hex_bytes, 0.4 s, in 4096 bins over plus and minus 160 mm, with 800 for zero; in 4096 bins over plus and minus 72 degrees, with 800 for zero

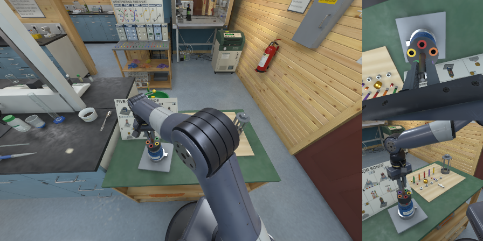R -160 534 361, 1 100 0, -100 1 -7, 15. Base. Head 33 49. Camera 774, 0 75 66, 100 0 0

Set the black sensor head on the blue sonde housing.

80580A85A800800800FFF800800800800800
